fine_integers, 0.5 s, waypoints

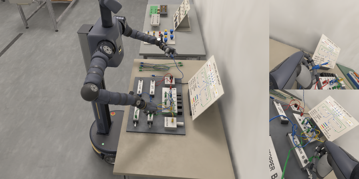R 386 -330 95, 6 2 -100, 82 57 6, 0, tips 17 37 106, 19 55 107, 7 45 62, -10 43 56, -22 42 51. L 487 220 198, 9 -97 -24, -100 -9 1, 2, tips 18 -34 106, 19 -57 108, 7 -45 62, -10 -42 56, -22 -42 51. Base. Camera 508 -1379 1250, -16 73 -66, 98 17 -4
38563,-33017,9515,14299,27413,678,0,1721,3723,10584,1866,5548,10746,660,4496,6230,-1029,4266,5559,-2205,4199,5082,48726,22008,19847,14684,-13238,11345,193,1816,-3434,10648,1935,-5741,10768,659,-4513,6238,-997,-4224,5601,-2194,-4199,5068,0,0,0

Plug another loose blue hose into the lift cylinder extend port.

38403,-32952,7810,14388,27557,952,0,1853,4558,10180,2019,4835,10342,661,4433,6302,-1062,4213,5606,-2165,4197,5086,48719,22018,19814,14681,-13235,11349,0,1898,-4276,10235,2033,-4990,10358,660,-4515,6231,-1043,-4169,5668,-2159,-4201,5054,-1,1,-2
